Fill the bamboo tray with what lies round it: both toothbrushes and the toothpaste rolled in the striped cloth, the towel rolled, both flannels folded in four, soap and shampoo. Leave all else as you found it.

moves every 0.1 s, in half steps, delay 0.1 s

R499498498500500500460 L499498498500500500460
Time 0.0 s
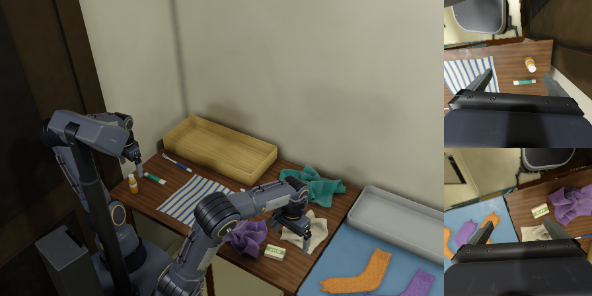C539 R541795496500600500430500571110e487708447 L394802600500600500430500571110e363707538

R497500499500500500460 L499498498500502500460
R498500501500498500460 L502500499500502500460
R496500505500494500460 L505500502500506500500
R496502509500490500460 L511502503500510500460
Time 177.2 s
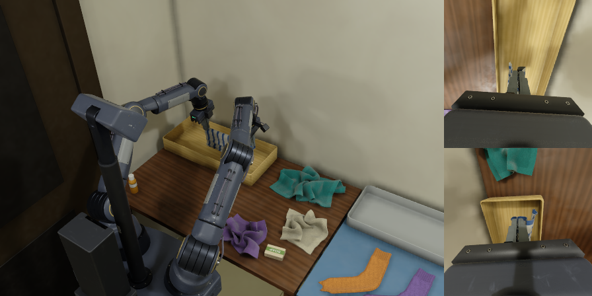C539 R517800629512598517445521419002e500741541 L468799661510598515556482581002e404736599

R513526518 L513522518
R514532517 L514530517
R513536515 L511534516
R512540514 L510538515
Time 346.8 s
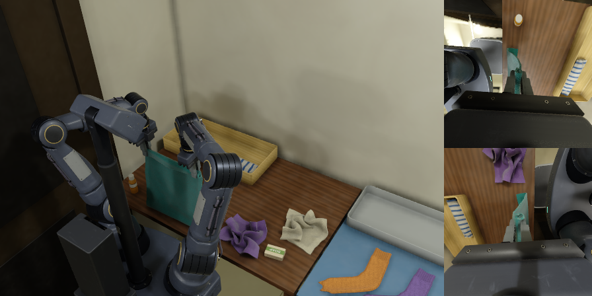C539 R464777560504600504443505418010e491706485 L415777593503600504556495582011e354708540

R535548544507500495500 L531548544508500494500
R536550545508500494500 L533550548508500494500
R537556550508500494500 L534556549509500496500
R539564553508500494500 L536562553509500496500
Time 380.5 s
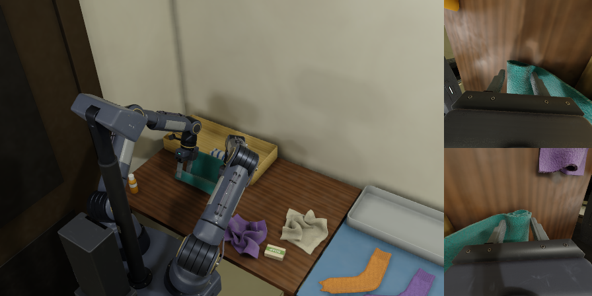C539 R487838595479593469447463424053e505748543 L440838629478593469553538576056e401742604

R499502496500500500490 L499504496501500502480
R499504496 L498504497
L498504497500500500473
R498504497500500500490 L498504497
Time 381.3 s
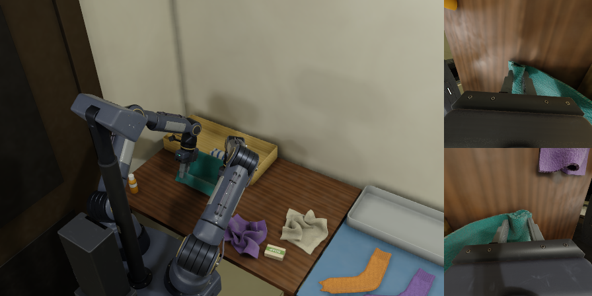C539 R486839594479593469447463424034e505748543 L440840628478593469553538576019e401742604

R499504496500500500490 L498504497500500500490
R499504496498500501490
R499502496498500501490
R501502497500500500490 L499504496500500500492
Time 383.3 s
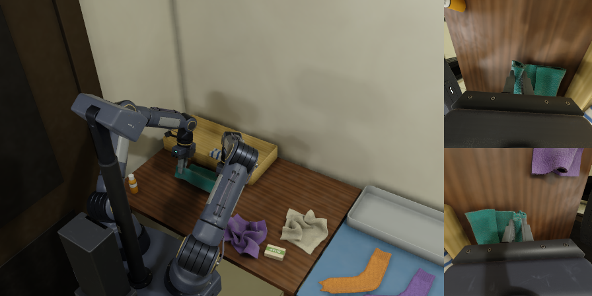C539 R486830593484596478446473421013e504740537 L439830627484596477555528579013e396734600

R493428486515500490500 L490428485515500490500
R488428479515500490500 L484428477515500490500
R480426468514500488500 L477426467515500490500
R475428461514500488500 L474428462515500490500
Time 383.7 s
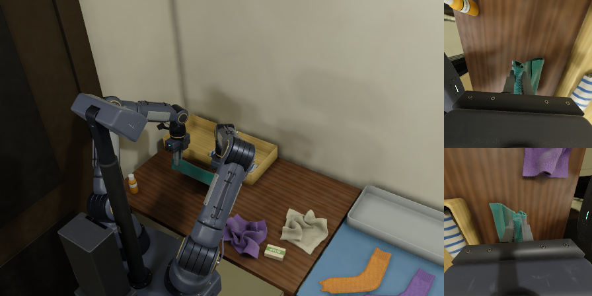C539 R484815590492599488444486418013e501727527 L436815623492599488556515581013e387722589

R473436458513500491500 L472434459516500491500
R473446458512500492500 L472446456514500493500
R473462458512500492500 L470460457510500493500
R472472456510500493500 L469470456508500494500
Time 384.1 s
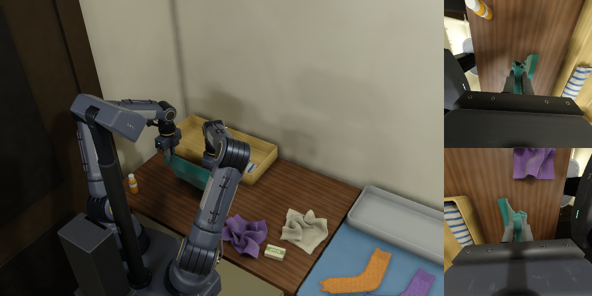C539 R478802582498600497444497418013e497716514 L431803615498600498557503582013e376713575

R471478454508502494500 L469478456508500494500
R472480456508502494500 L469482456508500494500
R476486465507500495500 L475486464507500495500
R483490475 L482490474
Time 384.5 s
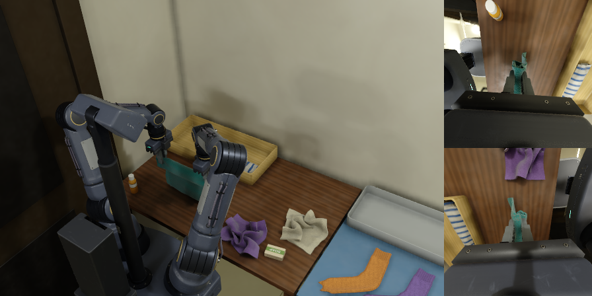C539 R472798573502600504443504418013e494711503 L424798606502600503557496582013e367709562

R493496486501500497500 L491494487502500499500
hold
hold
hold
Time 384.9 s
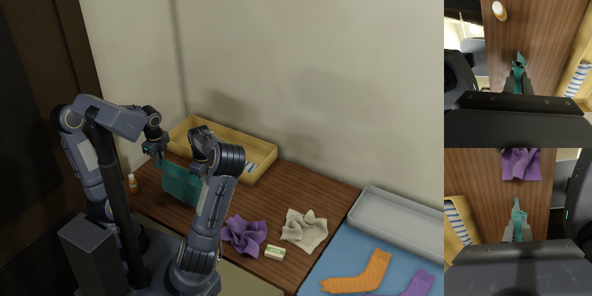C539 R471798571503600504443505418013e494709500 L423798604503600504557495582013e364708557

hold
hold
hold
hold
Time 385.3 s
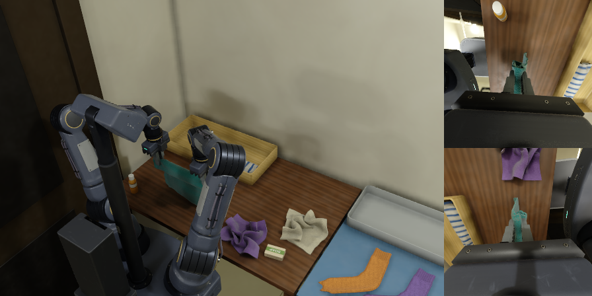C539 R471798571503600504443505418013e494709500 L423798604503600504557495582013e364708557

hold
hold
hold
hold
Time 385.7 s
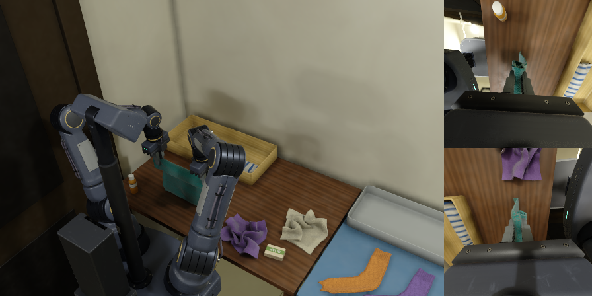C539 R471798571503600504443505418013e494709500 L423798604503600504557495582013e364708557

hold
hold
hold
hold
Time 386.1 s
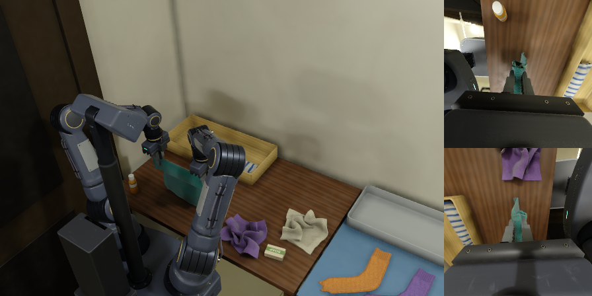C539 R471798571503600504443505418013e494709500 L423798604503600504557495582013e364708557

hold
hold
hold
hold
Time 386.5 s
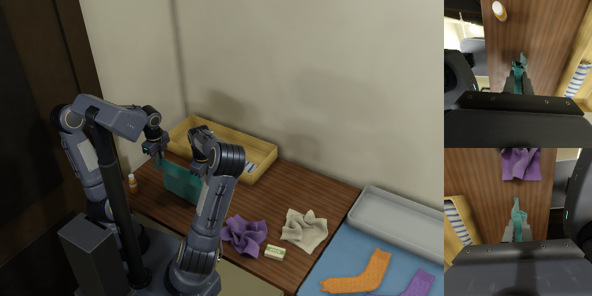C539 R471798571503600504443505418013e494709500 L423798604503600504557495582013e364708557

hold
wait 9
R490492482500500500500 L490492482
R479484466 L480486468
R472480456500500500500 L473480458501498502500
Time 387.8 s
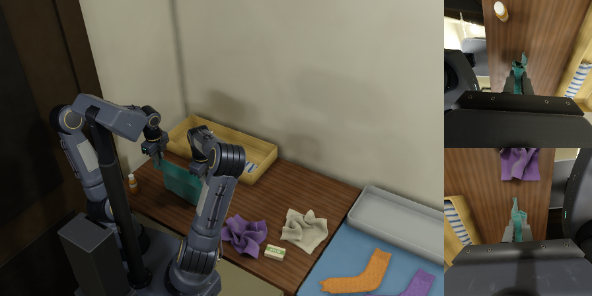C539 R469797569503600504443505418013e493709499 L422797602503600504557495582013e363708556

R473484461498500501500 L474482462
R487494482500500500500 L487494482500500500500
R503504505503500498500 L503504505503500498500
R516514520507500495500 L515514521507500495500
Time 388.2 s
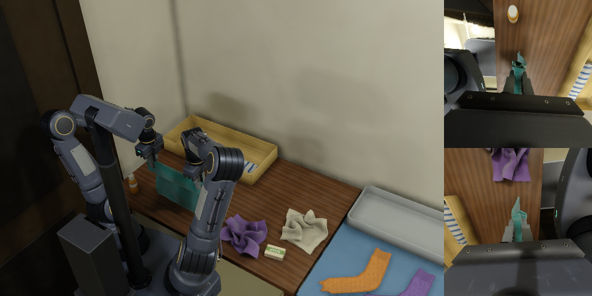C539 R465794564503600504443505418013e492708494 L418795596502600504557495582013e359707549

R523520530508500494500 L522520531510500493500
R526524533510500493500 L524524535510500493500
R528526537512500492500 L525526536512500492500
R527532535513500491500 L525532536513500491500
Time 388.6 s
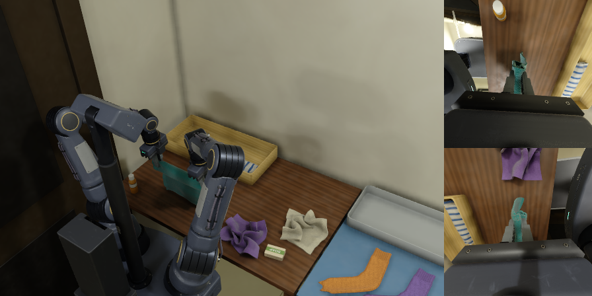C539 R470799570506599509444511418013e493709498 L422799603506599510556489582013e362707554

R527538535513500491500 L525538536513500491500
R528546537513500491500 L526546538513500491500
R529552538515500490500 L527550539515500490500
R529556538516500489500 L527554539515500490500
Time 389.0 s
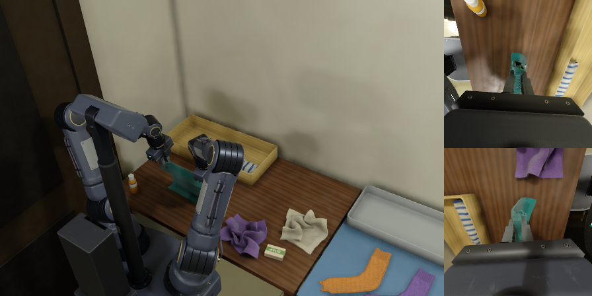C539 R476808578512598518445521419013e493710504 L428808611512598518555478580013e366708561

R528554537516500489500 L526552538516500489500
R525550536516500489500 L525550536518498490500
R524550535516500489500 L524548535518498490500
R524548532516500489500 L524546535518500487500
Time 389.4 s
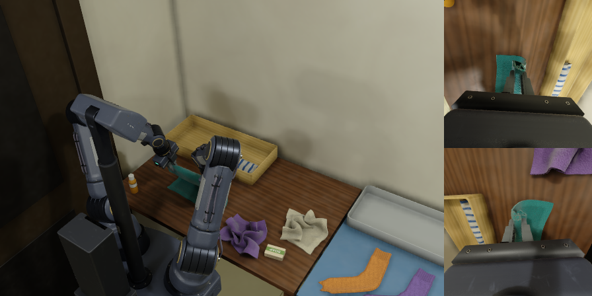C539 R481819587519594528447534422013e491713512 L434819620519594528553466578012e373711571

R522546528516500489500 L522544531518500487500
R518536522515500490500 L516536523515500490500e547510519
R513526515513500491500 L510526515514500493500e544506511
R510522510513502491500 L508520512512500492500
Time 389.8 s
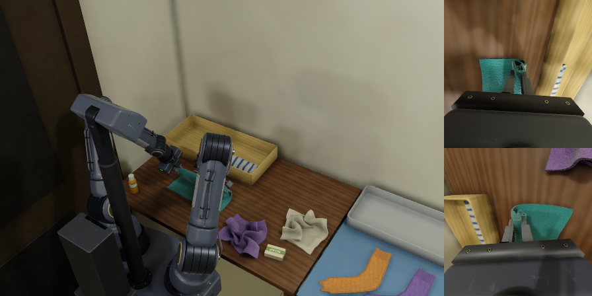C539 R485828593525589538450545426013e485716521 L438828626526589538550454573012e382714577

R507520507512502492500 L503520508510500493500
R505518504512500492500 L502518506510500493500e501518526
R505516504512500492500 L503516505513498494500e479524536
R504518502512500489500 L503514505514498493500e470530545
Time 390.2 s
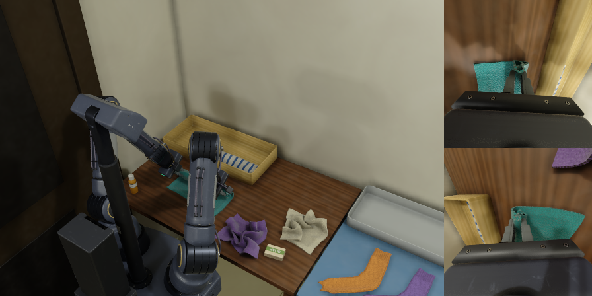C539 R487833594530584545452554430013e476717525 L439833627530585544549447570012e387716580

R504518502512502489500 L502516506515500490500e468536549
R501516497512502492500e466514521 L502512503514500488500e471534542
R500514493510500493500e483512514 L499512496512500492500e477530533
R495508489508500494500 L496508491508500494500e483520521
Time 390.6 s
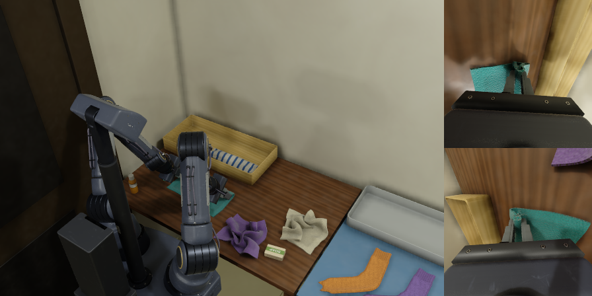C539 R487837595535579551455562435013e467720529 L439836628535578551545438565012e381722589

R494504487 L494506487505500497500e489514515
R495504489 L495502489
R498502494502500499500
hold
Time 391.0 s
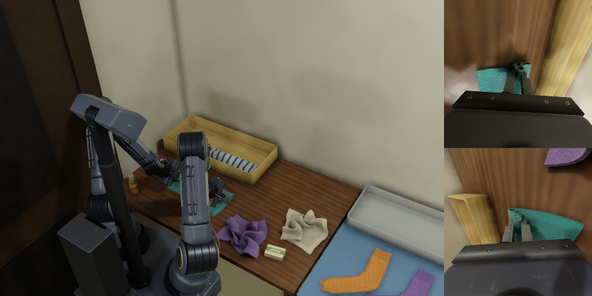C539 R486838593536576553457564437013e466721531 L438838626537576553543435563012e378725592

hold
R500498493498500501535 L498496497500500500536
R499496491 L497494495
R498492490498502501500 L495490493
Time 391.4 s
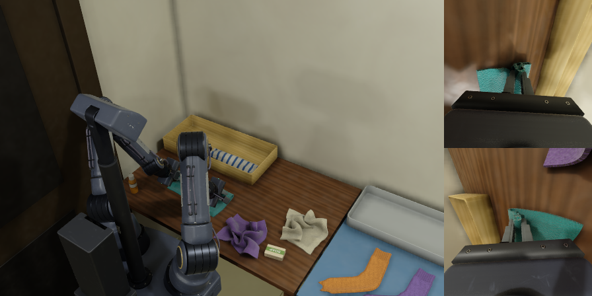C539 R486837593536576553457564437013e466721530 L438837626537576553543435563012e378725592

R498486490498502501540 L494484492500500500540
R494478487498500504527 L495476489497500502530
R491472484493500505500 L491472484495500506500
R489468481490502507500 L489468481491500508500
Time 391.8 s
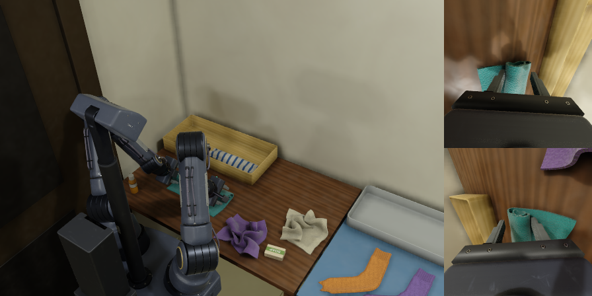C539 R485834591535578552456563436056e466718527 L437834624536578552544437564056e377722588

R487464482488500508500 L486466480487500509500
R491470487488500508500 L491470484487500509500
R496480491488500508500 L496478488488500508500
R497486492488500508514 L497484492488500508514
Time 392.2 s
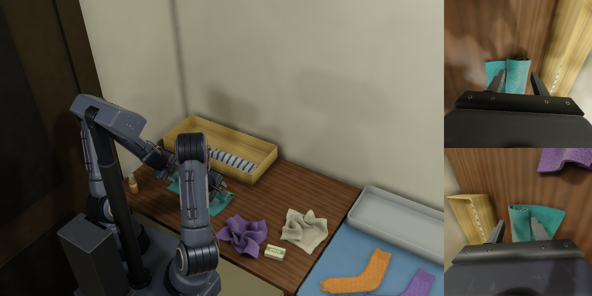C539 R482828588531584545452555431056e467713520 L434828621531584545548446569056e379713576

R498488494488500508500 L498488497490498507500e511490480
R498492497487500509500 L500490500488498508500e496500498
R500494500487500509500 L500496500487500509500
R503496501484500511500 L502496499484500511500
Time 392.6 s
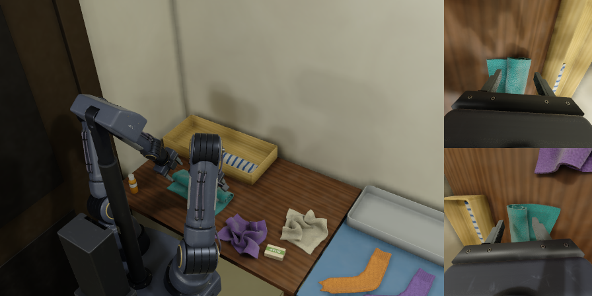C539 R482826587526589537449545427067e477713517 L434826621526589538550454574070e381711571

R504494502479500515500 L500496500478500518500
R505494504475500520500 L503494501472500519500
R505494504470500523500 L507494503466502521500
R505496504469498522500 L507494503468502520500
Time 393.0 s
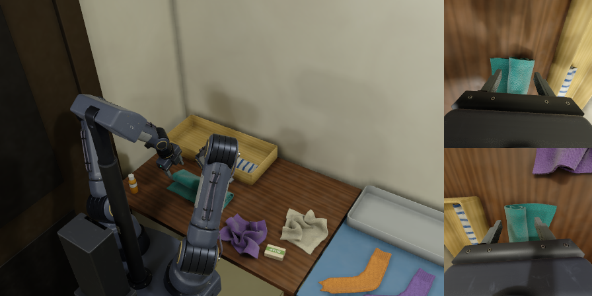C539 R483825588515596522444526421070e489716518 L435825622515596523554473580070e379713576

R503496505469498522500 L505496504469500522500
R502496503472500519500 L504496502472500519500
R502496503476500519500 L504496502475500517500
R504496502480500514500 L504496502480500514500
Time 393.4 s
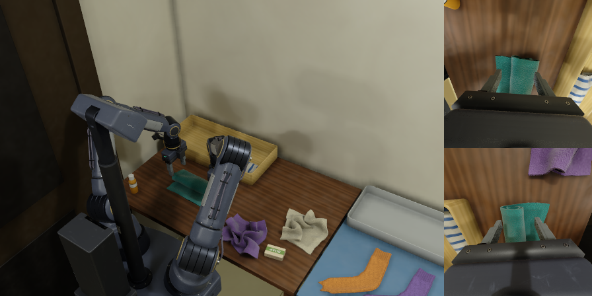C539 R484824590500600500443500418070e498723524 L436824623501600501557499582070e383719585

R503498501485500510500 L501498502487500509500
R500498500492500506500 L500498500492500506500
hold
hold
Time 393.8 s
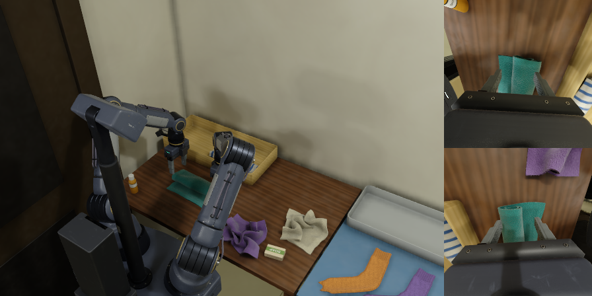C539 R484824590493599491443489418070e501728528 L436824624494599491556510582070e386722589

hold
R502510499502500499490 L502508499503500501497
R501520502503500498500 L502520499504500499497
R499534503507500495500 L503536501507500495500
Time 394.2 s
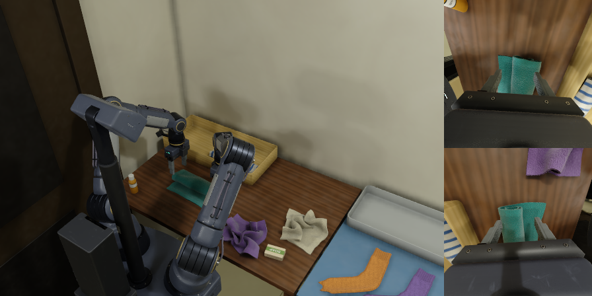C539 R484825590494599492443490418070e501728528 L436825624494600492556510582070e387723590

R499546503508500494500 L504546502508500494500
R498552501510500493500 L506550501508500494500
R499548503510500493500 L506548501508500494500
R498540501507500495500 L503540501508500494500
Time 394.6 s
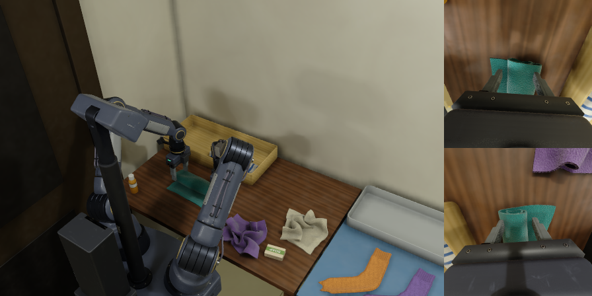C539 R484835591498600497443497418060e500730531 L438835624498600497557504582067e389725592

R499528503505500497500 L502528499
R500514500 L502512499
hold
hold
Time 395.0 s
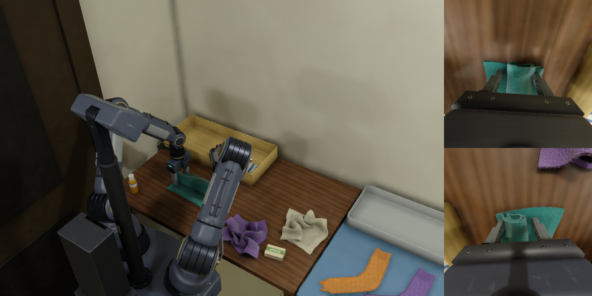C539 R484840592500600500443500418061e499731533 L438840625500600500557500582067e390727594

R501498497500500500490 L501500497502500499491
hold
hold
R499500498
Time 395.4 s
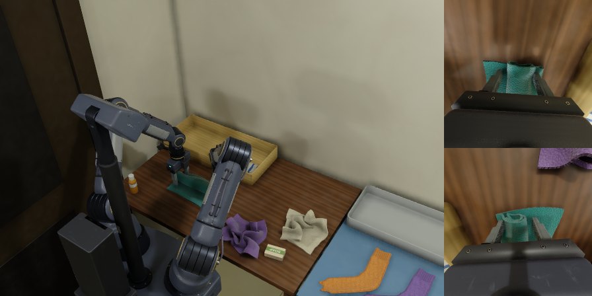C539 R484840592500600500443501418060e499731533 L438840625500600501557499582060e390727594

hold
hold
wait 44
R501500497500500500490 L499500498498500501490
hold
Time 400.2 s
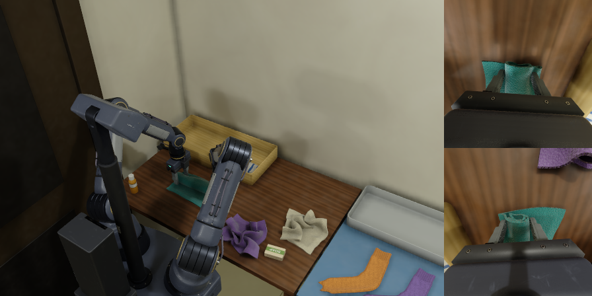C539 R484840592500600500443500418051e499731533 L438840625500600501557499582058e390727593

hold
hold
R499498498500500500497
hold
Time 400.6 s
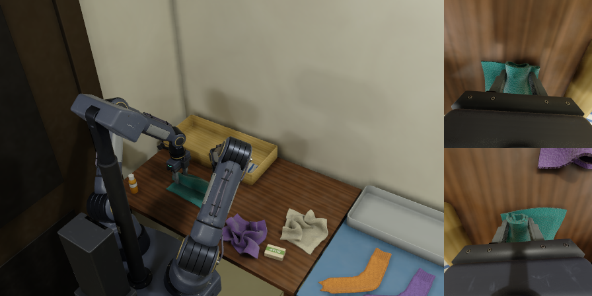C539 R484840592500600500443501418039e499731533 L438840625500600500557500582048e390727594

R499500498500500500490 L501498497501500502490
hold
hold
L499500498
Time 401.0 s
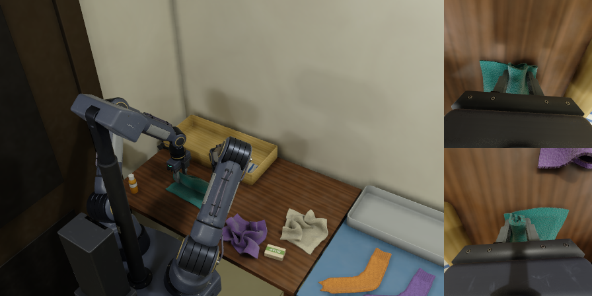C539 R484840592500600500443501418029e499731533 L438840625499600501557500582039e391727594

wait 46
R501500497500500500497 L499500498500500500490
R501498497500500500509 L499498498
R501498497500500500490 L499498498500500500490
R499498498500500500490 L501496497500500500490
R499498498500500500490 L501496497500500500490
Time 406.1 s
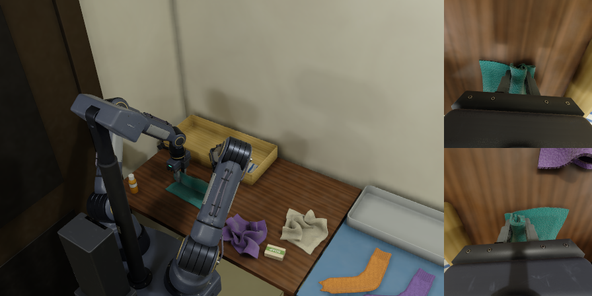C539 R484840592500600500443500418029e499731533 L438840625500600501557500582025e391727594

R501496497500500500490 L501496497500500500490
R501496497500500500490 L499496498500500500490
R501498497500500500490 L499496498500500500491
R499498498500500500490 L499498498500500500492
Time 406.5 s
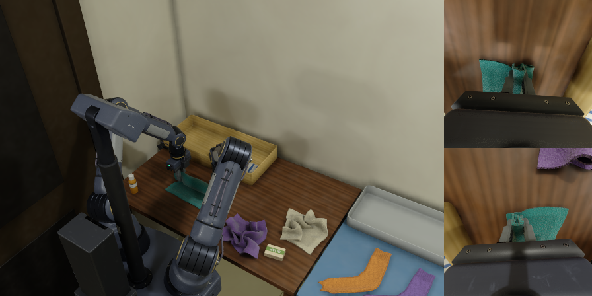C539 R484839592500600500443500418020e499731533 L438839625500600500557500582015e390726593

R499498498500500500490 L499498498500500500492
R501500497500500500490 L499498498502500499493
R501500497
R501500497500500500492
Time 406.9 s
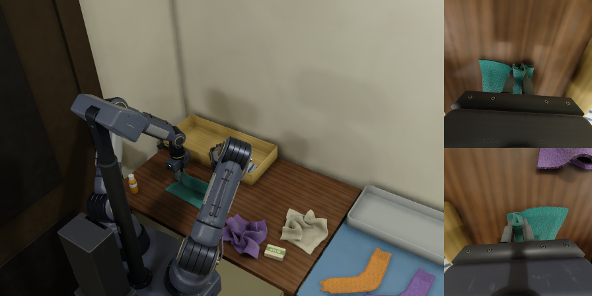C539 R484839592500600500443500418016e499731533 L438839624500600501557499582014e390726593

R501500497500500500492
R502500499500500500492
R501500497500500500492
R501500497502500499492
hold
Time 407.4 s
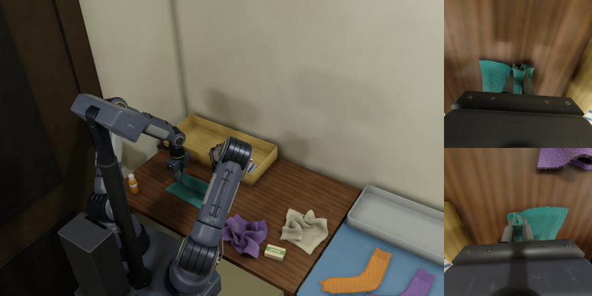C539 R484839592500600500443500418015e499731533 L438839625500600501557499582014e390726593

hold
R502490499 L501490502
R504482502501500497500 L502482503502500499500
R506478505502500496500 L506478505503500498500
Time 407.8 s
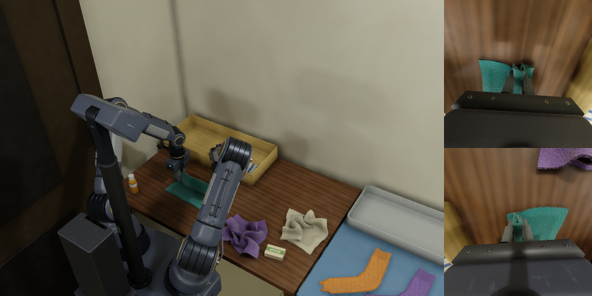C539 R484838592500600500443500418015e499731532 L438839625500600501557499582014e390726593

R507478510505500497500 L507478507503500498500
R513484518507500495500 L513484515505500497500
R517490525508500494500 L516492523507500495500
R523496530508500494500 L521496530510500493500
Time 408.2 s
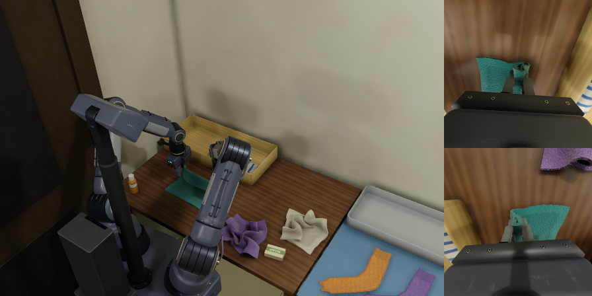C539 R486835595503600503443504418015e498729531 L440835627502600503557497582014e389725592

R526496533510500493500 L523496533510500493500
R524498532510500493500 L523496530510500493500
R521500527510502493500 L521498527510500493500
R515506519508500494500 L514506520508500494500
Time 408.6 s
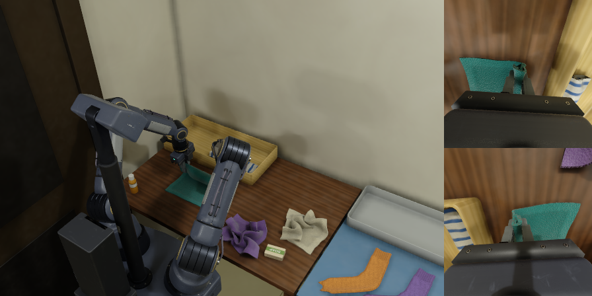C539 R491834601507599509444511418015e498731533 L444834634506599509556490582014e391726593

R509510513507500495500 L508512512507500495500
R506516508505500497500 L505516507505500497500
R505516504505500497500 L505514504505500497500
L503510501
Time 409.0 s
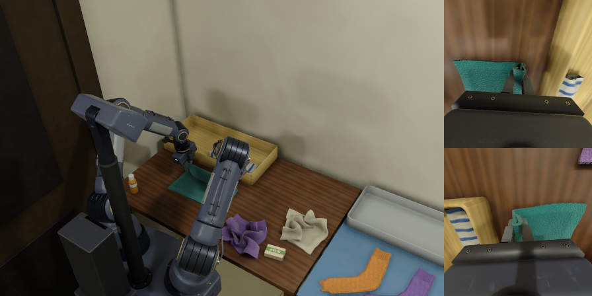C539 R493836605510599513444516419014e497732535 L446837637509599513556484582014e392728595

hold
L499498498
hold
hold
hold
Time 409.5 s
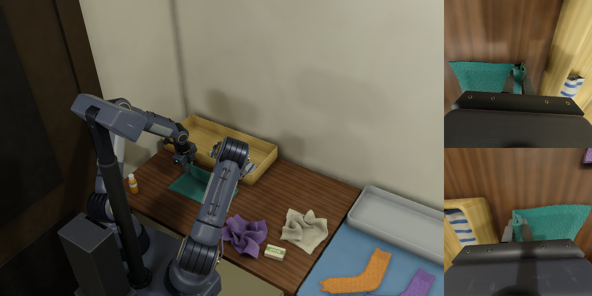C539 R493838605510599514444517419014e497732535 L447838637510599514556483581014e393728595

R501500497498500501540 L499498498501500502540
R501500497498500501540 L499498498499500503540
R501500497498502504540 L501498497498500501540
R499496498498502504540 L501496497498500501540
R498488497497500502530 L498486497497500502540
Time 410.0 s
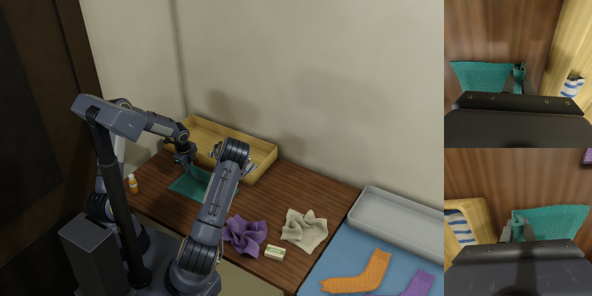C539 R493838605509599512444515419028e498733535 L447838637508599513556485582017e393729595

R498476494497498502500 L498474494497500502525
R497460492497500502500 L495462493497500502500
R498452490497500502500 L497454492497500502500
R495456489497500502500 L496456491497500502500
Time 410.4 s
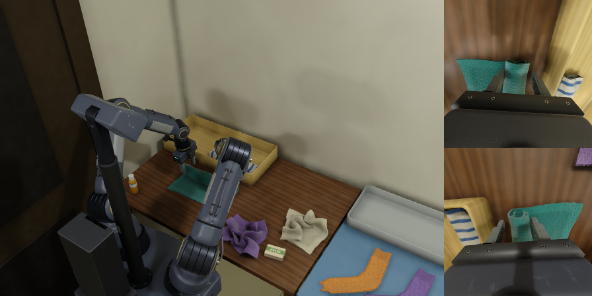C539 R493834604507599510443512418058e499732534 L446833637507599510556488582058e392727594

R495468486495500503471 L493466486495500503471
R490484478495500503500 L488482479495500503500
R482496466495500503500 L481496469495500503500
R471504452493500505500 L471504454493500505500
